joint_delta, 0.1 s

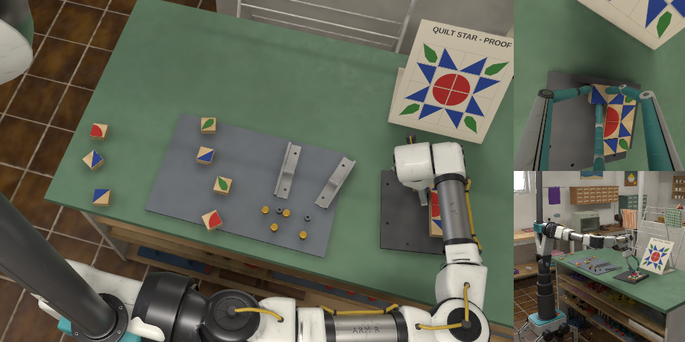R joints 73 79 -76 91 -115 70 -63, 565 -560 39, 31 -28 -91, -23 -95 21, 34, tips 0 -24 199, 17 10 199, -23 12 199. Torso joints 326. Base. Camera -72 -283 1333, 39 10 -91, 25 -97 0

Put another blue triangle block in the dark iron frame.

R518512515531506540521502t500499500i501499500m498500500 B500500500
